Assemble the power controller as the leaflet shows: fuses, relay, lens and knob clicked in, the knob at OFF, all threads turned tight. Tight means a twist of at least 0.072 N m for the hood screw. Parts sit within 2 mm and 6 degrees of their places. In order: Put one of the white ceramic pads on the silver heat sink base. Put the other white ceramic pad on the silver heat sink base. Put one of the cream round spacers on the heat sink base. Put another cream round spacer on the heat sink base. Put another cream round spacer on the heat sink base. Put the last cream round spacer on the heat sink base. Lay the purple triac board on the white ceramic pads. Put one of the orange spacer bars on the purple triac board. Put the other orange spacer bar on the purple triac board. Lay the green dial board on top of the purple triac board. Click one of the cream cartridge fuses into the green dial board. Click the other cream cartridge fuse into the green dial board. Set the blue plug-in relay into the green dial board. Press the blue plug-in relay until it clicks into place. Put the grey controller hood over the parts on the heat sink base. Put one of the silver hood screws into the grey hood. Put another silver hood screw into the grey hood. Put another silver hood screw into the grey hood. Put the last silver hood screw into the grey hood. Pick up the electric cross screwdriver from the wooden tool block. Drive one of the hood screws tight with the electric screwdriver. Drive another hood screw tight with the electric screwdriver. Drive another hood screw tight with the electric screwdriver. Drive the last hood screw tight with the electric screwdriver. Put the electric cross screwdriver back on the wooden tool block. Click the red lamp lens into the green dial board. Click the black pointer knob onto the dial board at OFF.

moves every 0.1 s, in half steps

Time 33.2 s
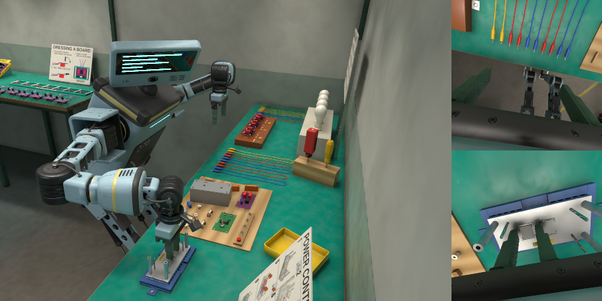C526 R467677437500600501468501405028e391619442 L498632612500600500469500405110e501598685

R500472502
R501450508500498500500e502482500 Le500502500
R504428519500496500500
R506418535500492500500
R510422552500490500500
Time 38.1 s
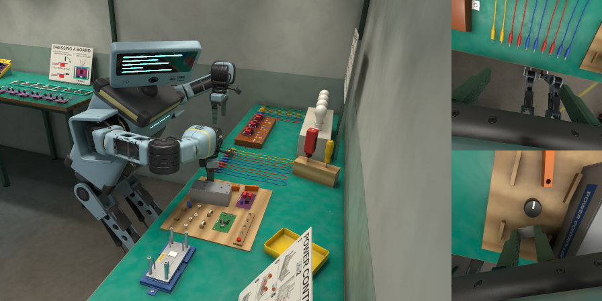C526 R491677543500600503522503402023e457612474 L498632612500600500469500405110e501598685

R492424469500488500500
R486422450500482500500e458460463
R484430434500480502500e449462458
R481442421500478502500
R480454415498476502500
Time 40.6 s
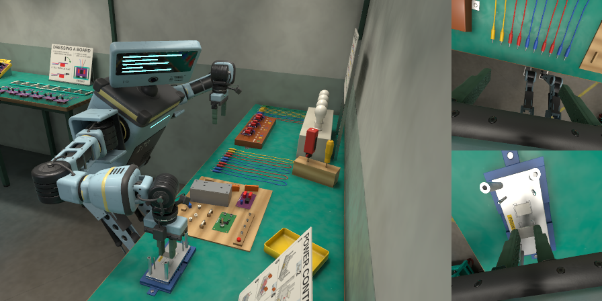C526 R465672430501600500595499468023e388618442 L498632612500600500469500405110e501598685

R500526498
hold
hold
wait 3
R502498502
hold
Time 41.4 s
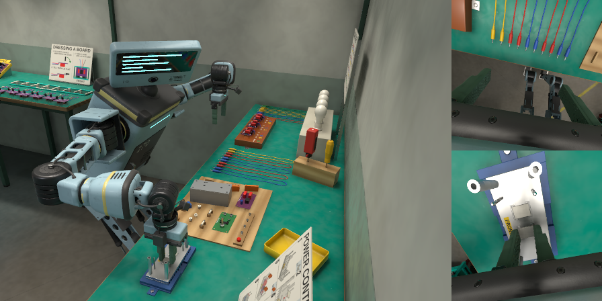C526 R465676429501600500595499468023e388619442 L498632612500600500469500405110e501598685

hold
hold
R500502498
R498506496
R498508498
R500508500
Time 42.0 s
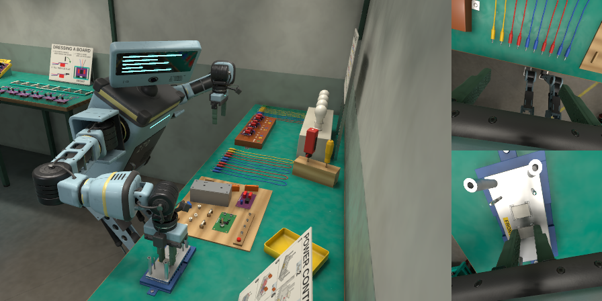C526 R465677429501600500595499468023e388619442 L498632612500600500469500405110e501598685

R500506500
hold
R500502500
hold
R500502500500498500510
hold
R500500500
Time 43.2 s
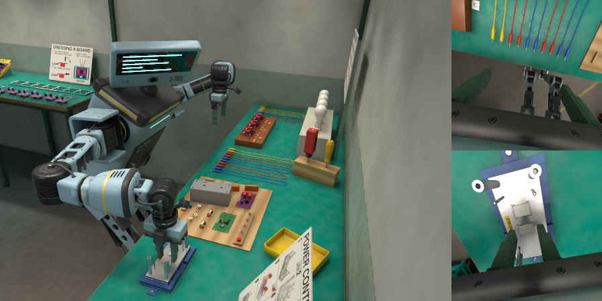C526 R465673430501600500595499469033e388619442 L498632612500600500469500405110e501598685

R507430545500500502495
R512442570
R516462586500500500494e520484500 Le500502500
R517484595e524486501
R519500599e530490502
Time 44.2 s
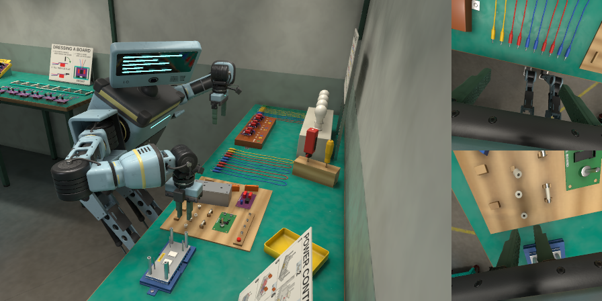C526 R473671473501600501595499469023e402617442 L498632612500600500469500405110e501598685

R504546517502500500500
R502524502
R500508500
hold
hold
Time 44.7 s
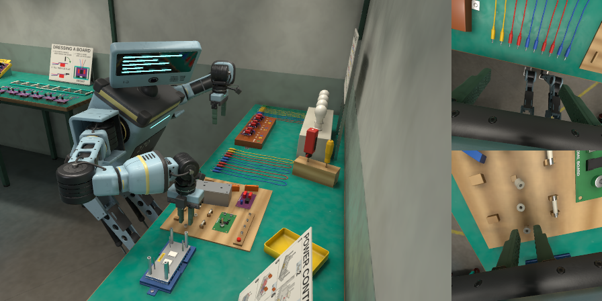C526 R473677475501600501595500469023e403619442 L498632612500600500469500405110e501598685

R500506498
R500512498
R500516500
R500514500
R500508500
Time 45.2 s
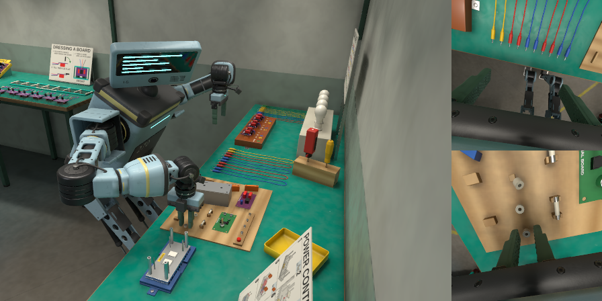C526 R473680475501600501595500469023e404620442 L498632612500600500469500405110e501598685

R500504500
hold
R500500500500500500477
hold
hold
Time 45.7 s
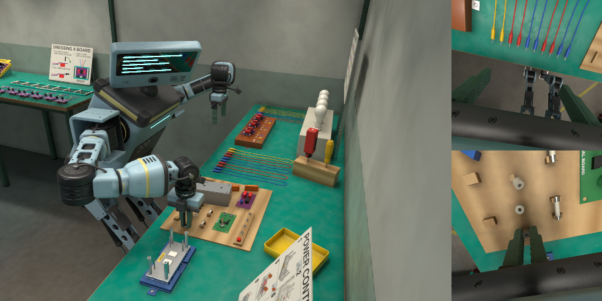C526 R473680475501600501595500469011e404620442 L498632612500600500469500405110e501598685

hold
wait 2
R498484496
R499466490
R501448472e490478499
R502436450
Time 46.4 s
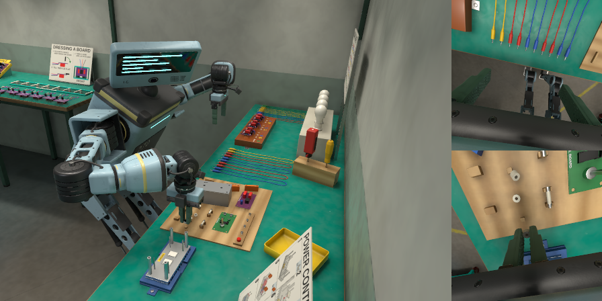C526 R474672471501600501595500469011e402617442 L498632612500600500469500405110e501598685

R502438434
R503446424
R504456416
R504468416
R505490424
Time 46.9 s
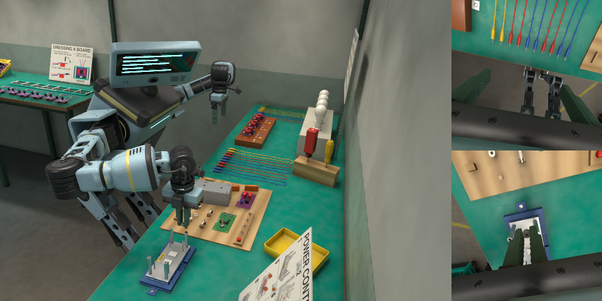C526 R474660448501600501595500468011e398615442 L498632612500600500469500405110e501598685

R505510440
R502526464
R502534486
R500522498
hold
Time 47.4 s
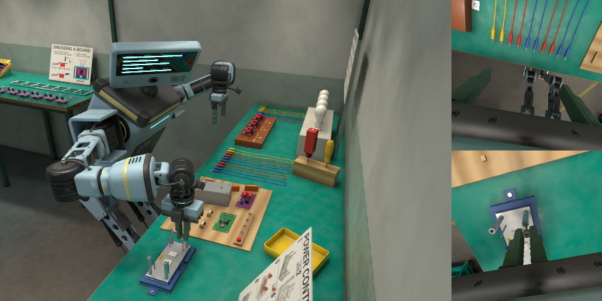C526 R475665442501600501595499469011e398616442 L498632612500600500469500405110e501598685

R500500500
hold
R500502500
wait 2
R500502500
hold
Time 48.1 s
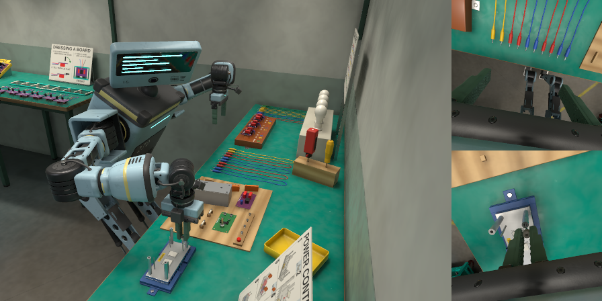C526 R475666442501600501595499469011e398617442 L498632612500600500469500405110e501598685

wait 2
R498502500
hold
R498506500
R500514500
R500528500
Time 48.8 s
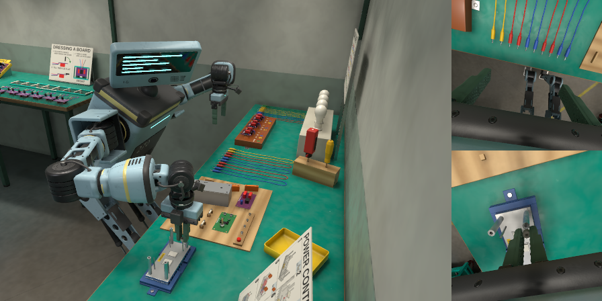C526 R475667442501600501595500469011e398617442 L498632612500600500469500405110e501598685

R500538500e496504500
R500544500e496504500
R502540500e498506500
R500524500
R500506500
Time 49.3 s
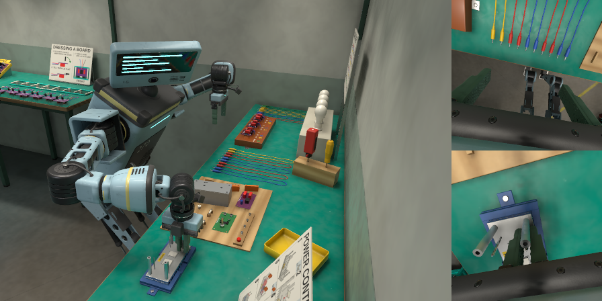C526 R474677442501600501595500469011e398619442 L498632612500600500469500405110e501598685

R500502500
hold
R500502500500500500510
hold
hold
hold
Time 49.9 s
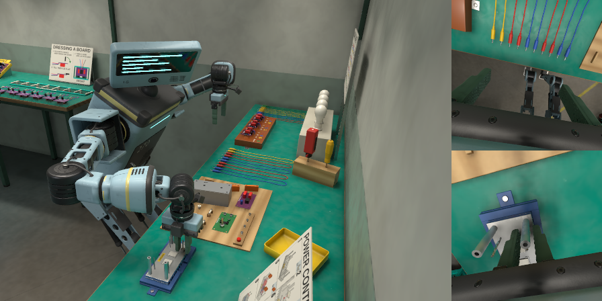C526 R474677442501600501595499469021e397619442 L498632612500600500469500405110e501598685

R500496500
R500480500
R500462500
R500442500
R500430502
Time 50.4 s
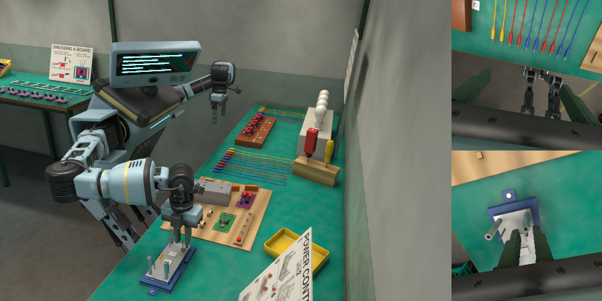C526 R475667442501600501595499469021e397617442 L498632612500600500469500405110e501598685

R500438514
R501458528
R502484555
R503506579e510496499
R503522591e516498500
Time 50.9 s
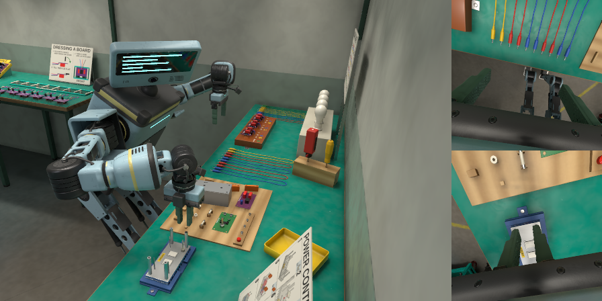C526 R475661456501600501595499469021e399615442 L498632612500600500469500405110e501598685

R503532591e524500501
R504540589e526504503
R504540587e530506504
R503542579e536508506
R504542569e536508506
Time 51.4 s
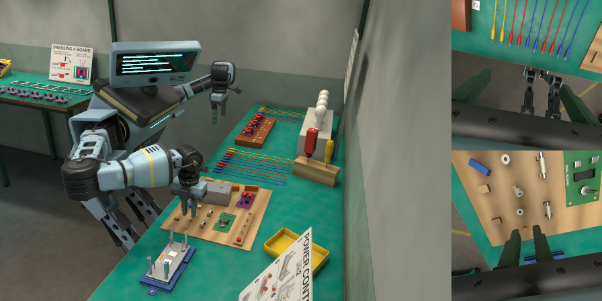C526 R476672480501600501595500469021e407616443 L498632612500600500469500405110e501598685

R503536547
R502528520
R501514506
hold
hold
R500500500
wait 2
R500498500
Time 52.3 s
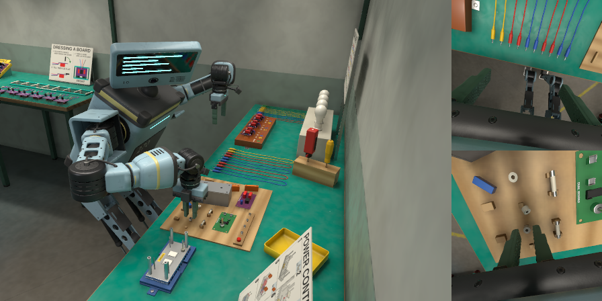C526 R476677485501600502595500469021e411617444 L498632612500600500469500405110e501598685

hold
hold
hold
R500508498
R500514498
R500516500
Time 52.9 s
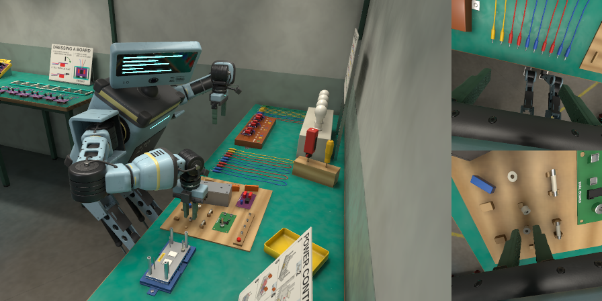C526 R476678485500600502595500469021e411618444 L498632612500600500469500405110e501598685

R500514500
R500510500
hold
hold
R500500500500500500479
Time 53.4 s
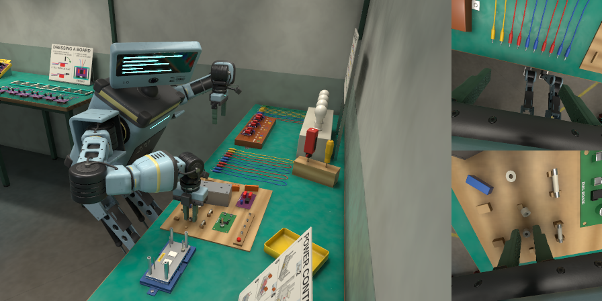C526 R476680485501600502595500469021e411619444 L498632612500600500469500405110e501598685

hold
hold
hold
hold
hold
R497482494
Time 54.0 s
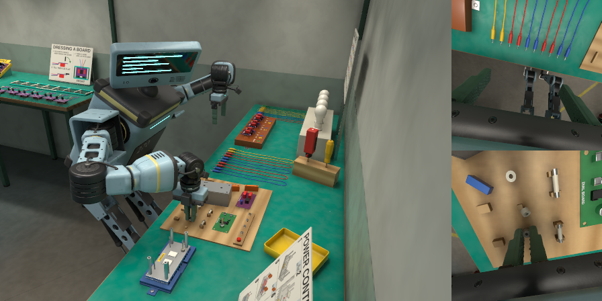C526 R476680484500600502595500469011e411619444 L498632612500600500469500405110e501598685

R492464481
R487448456
R480442433
R475444421
R474448416
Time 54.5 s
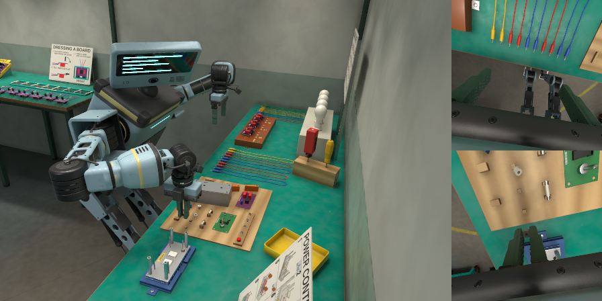C526 R471666468501600502595499469011e400616442 L498632612500600500469500405110e501598685

R472454412e450492500
R470464410e454494501
R474486414e462502500
R478508429e470508500
R487526456
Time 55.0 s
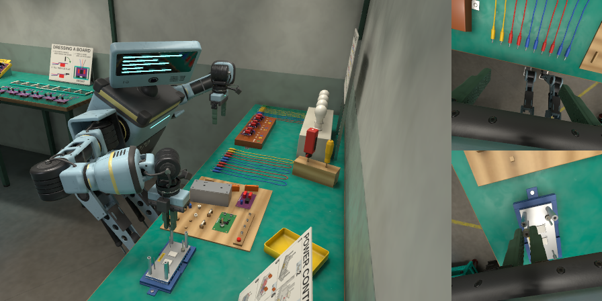C526 R464661446501600501595499468011e388616442 L498632612500600500469500405110e501598685

R496534481
R500524496
hold
hold
hold
R500502500
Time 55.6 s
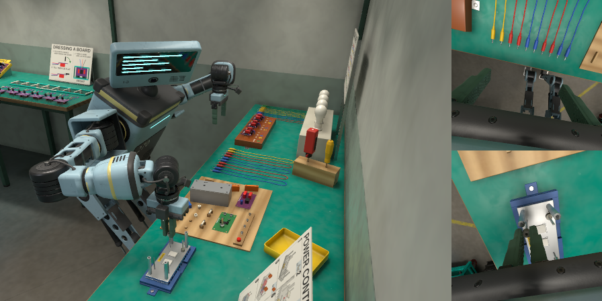C526 R464665445501600501595499469011e387617442 L498632612500600500469500405110e501598685

R500504500
R500508500
R500514500
R500526500
R500538500
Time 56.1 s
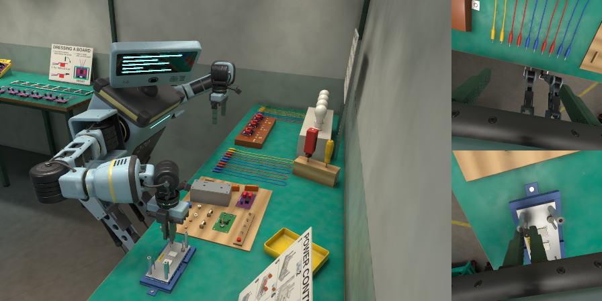C526 R464670445501600501595499469011e387618442 L498632612500600500469500405110e501598685

R500544500
R500542500
R500526500
hold
hold
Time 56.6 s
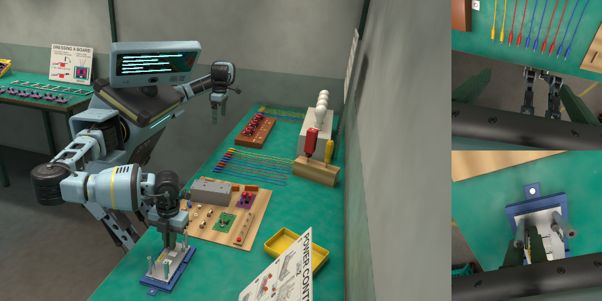C526 R464677445501600501595499469011e387620442 L498632612500600500469500405110e501598685

R500500500500500500510
hold
hold
hold
R500488500
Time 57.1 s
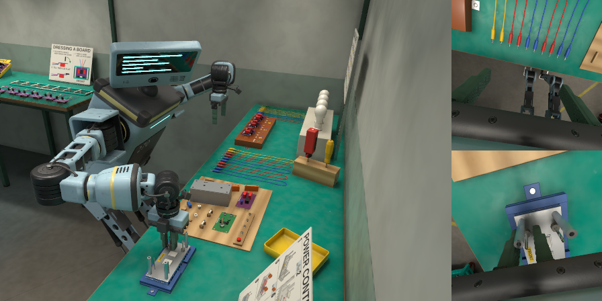C526 R464677445501600501595499469021e387620442 L498632612500600500469500405110e501598685

R500470500
R500448500
R500432500
R503434510
R507452527
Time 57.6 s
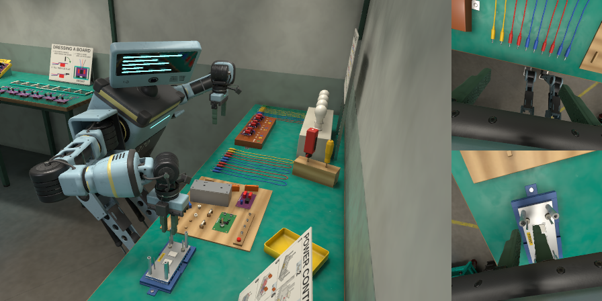C526 R464662447501600501595499468021e388617442 L498632612500600500469500405110e501598685

R516476552e522484501 Le500500500
R525496577
R529510592
R531520596
R531524596
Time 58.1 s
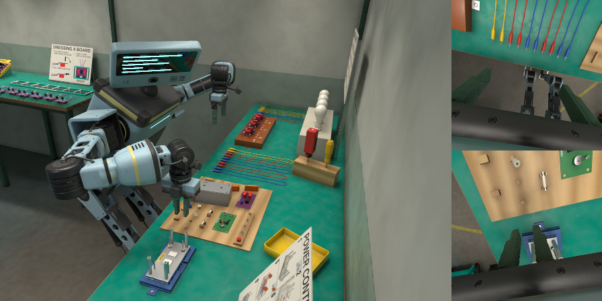C526 R472663470501600501595500469021e398615442 L498632612500600500469500405110e501598685

R531526596e568494508
R531530596e569492512
R531532594
R530534590
R528534586
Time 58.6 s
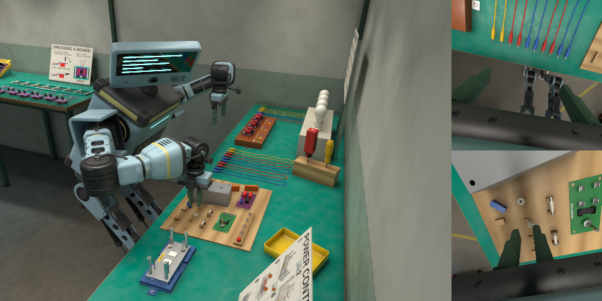C526 R480672496500600502595500469021e418615446 L498632612500600500469500405110e501598685

R522532567
R511528540
R504520517
R502510504
hold
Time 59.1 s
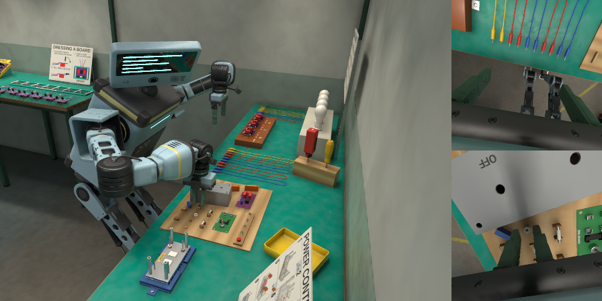C526 R483677504500600502595500469021e427617450 L498632612500600500469500405110e501598685

hold
hold
R500506500
R500512500
R500516500e500500500
R500514500
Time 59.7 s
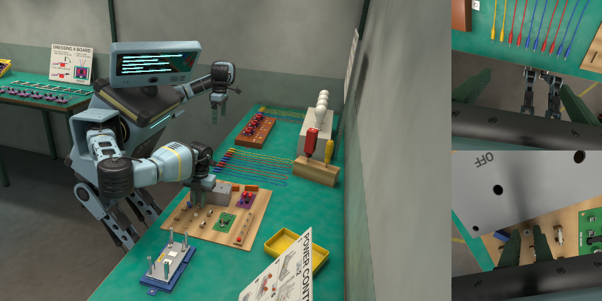C526 R483679504500600502595500469021e427618450 L498632612500600500469500405110e501598685

R500508498
hold
R500500500
R500500500500500500479
hold
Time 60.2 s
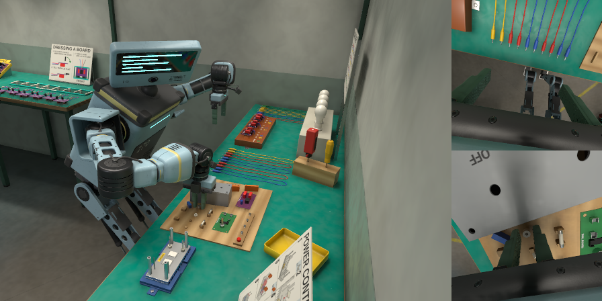C526 R483680504500600502595500469015e427618450 L498632612500600500469500405110e501598685

hold
hold
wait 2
R499484494
R496466483
R491456457
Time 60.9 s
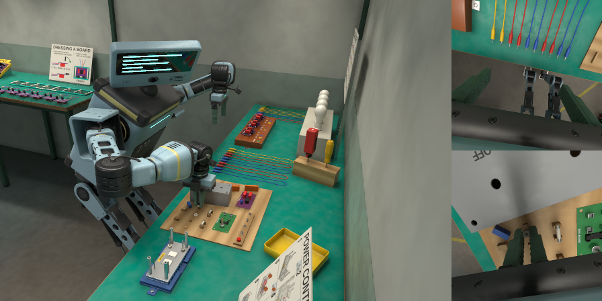C526 R482677502501600502595500469011e426617449 L498632612500600500469500405110e501598685

R486454432
R484456416
R483462409
R483468407e441492485
R483472407e445494487
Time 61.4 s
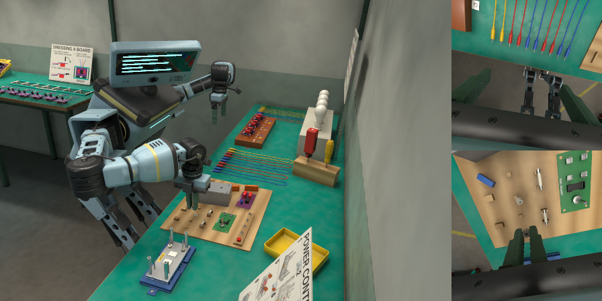C526 R478666479501600502595500469011e409614444 L498632612500600500469500405110e501598685

R481476407e450498494
R481478405e456500495
R483480403e462502496
R483482403e468500498
R483486403
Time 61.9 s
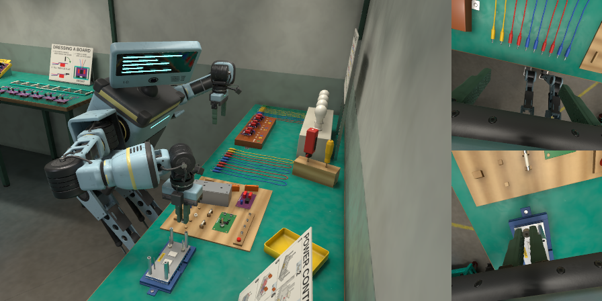C526 R473660452501600501595500469011e397614442 L498632612500600500469500405110e501598685

R483490403
R481496403
R483500403
R485510410
R487522424
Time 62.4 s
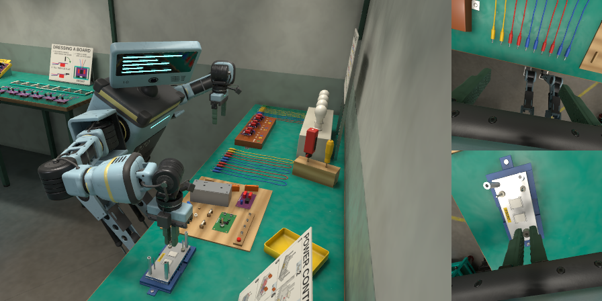C526 R468659425501600501595500469011e394615442 L498632612500600500469500405110e501598685

R493532453
R498534482
R500522496
hold
hold
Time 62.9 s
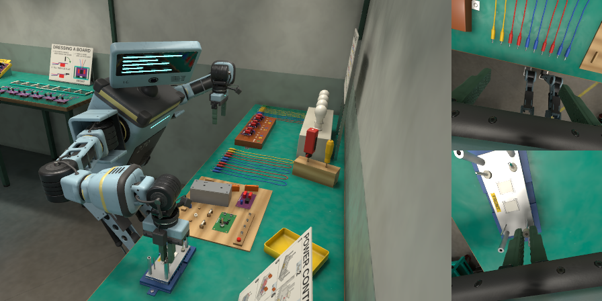C526 R467665419501600500595499469011e393617442 L498632612500600500469500405110e501598685

R500504500
R500506500
R500508500
R500512502
R500526502
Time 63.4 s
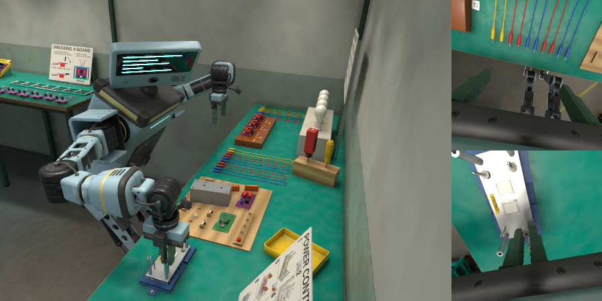C526 R467668419501600500595499469011e393618442 L498632612500600500469500405110e501598685

R502538500
R502544498e498504500
R500542500e498500500
R500524500e500502500
hold
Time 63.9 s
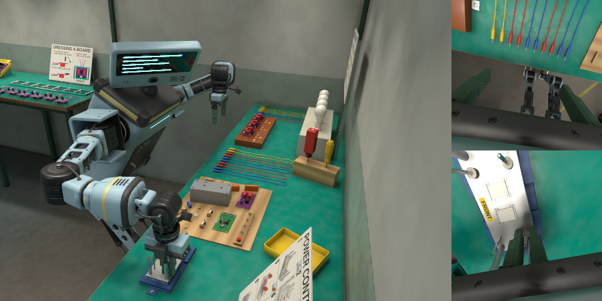C526 R467677419501600500595499469011e393619442 L498632612500600500469500405110e501598685

hold
R500500500500500500510
hold
hold
hold
R500496500
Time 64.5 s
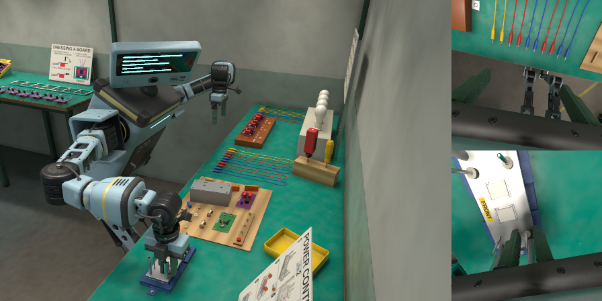C526 R467677419501600500595499469021e393619442 L498632612500600500469500405110e501598685

R500480500
R500460500
R500438502
R500428504502500500500
R504438521506496501500
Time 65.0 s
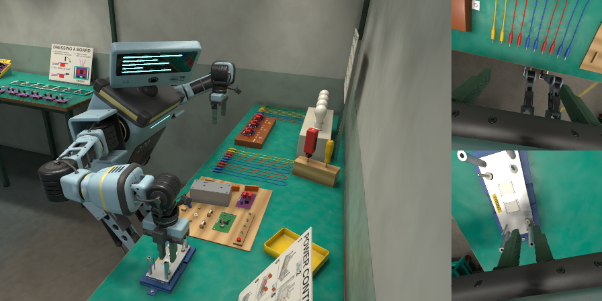C526 R467663420501600501595499469021e393616442 L498632612500600500469500405110e501598685

R507456543512490503500
R512474570518484504500
R515488590522480503500
R518500601524478501500e514496502 Le500500500
R518506603524480501500e516496502
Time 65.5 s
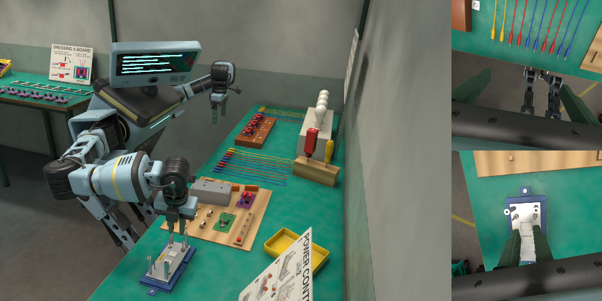C526 R471658442497598519599505486021e397615442 L498632612500600500469500405110e501598685

R518510601524482501500e518502502
R518516601522482501500e520506502
R520520603522482499500e520510502
R518522601525482497500e522512503
R519526599525482497500e526510503
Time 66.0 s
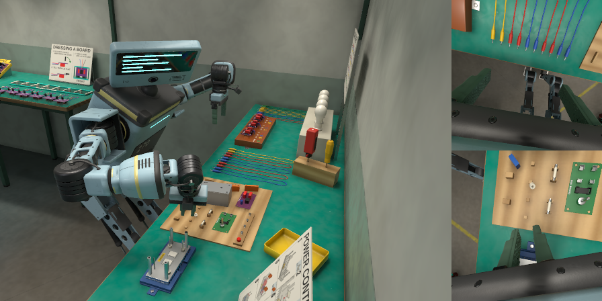C526 R476663471494592539600505505021e403617442 L498632612500600500469500405110e501598685

R519532597523484497500e528512503
R517540595523484495500e532520506
R516542584523486495500e528524505
R512544556517490496500e522520505
R505544527e508518501
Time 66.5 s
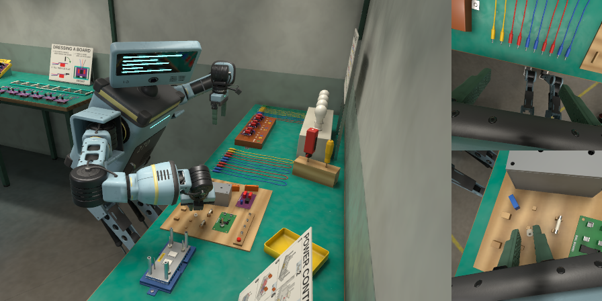C526 R480674492491584554598500518021e411622444 L498633612500600500469500405110e501598685

R503522508502500498500
hold
hold
hold
R500510498
R500518498
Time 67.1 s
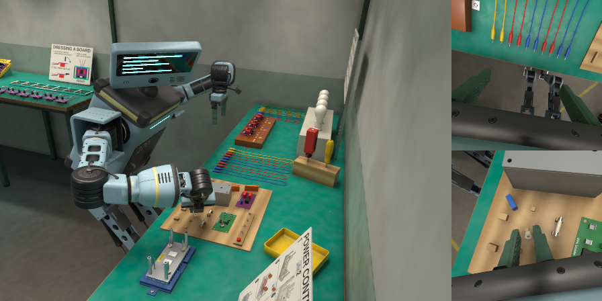C526 R480677492491584554598499517021e411623444 L498632612500600500469500405110e501598685

R500520500
R500518500
R500512500
hold
hold
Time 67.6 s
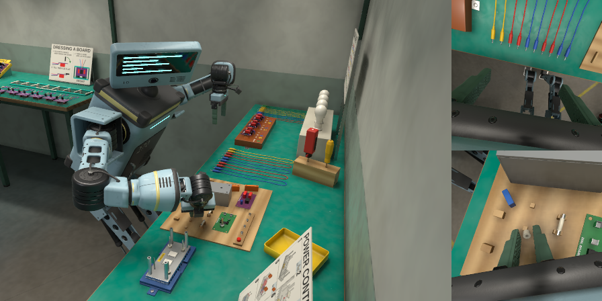C526 R480680492491584554598499517021e411624444 L498632612500600500469500405110e501598685

R500500500500500500479
hold
hold
hold
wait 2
R498482496498500502500
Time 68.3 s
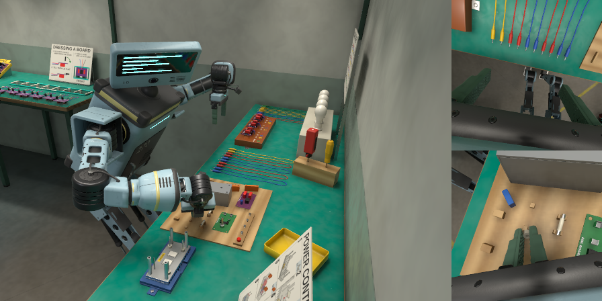C526 R480680492491584554598499517011e411624444 L498632612500600500469500405110e501598685

R493464487494502501500
R486452462485510504500
R479446437477516507500
R473448422473518507500e462470494
R470456416473518507500e461470493
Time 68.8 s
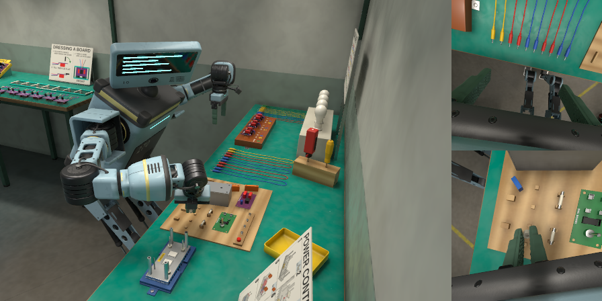C526 R476668479492591541600505506011e405618443 L498632612500600500469500405110e501598685

R470462412473516505500
R470468410471516505500
R469470408471518505500
R469474408471518503500
R469480408470516500500
